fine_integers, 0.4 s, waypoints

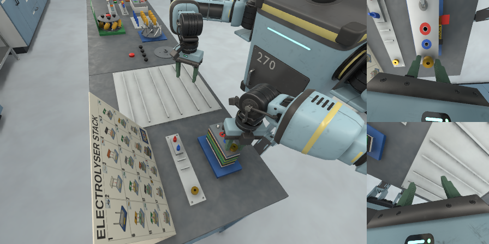R 381 -198 184, 1 1 -100, 60 -80 0, 65. L 392 159 136, 1 0 -100, -90 44 -1, 34. Base. Camera 713 333 619, -35 -54 -76, -88 48 6
38096,-19797,18358,-29754,-9877,-196,6476,39193,15929,13633,-16603,26569,-24,3442,0,0,0

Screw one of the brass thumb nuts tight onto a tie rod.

38122,-19788,18363,-29756,-9873,-197,6476,39214,15956,13612,-26371,17041,-11,3442,1,-18,0
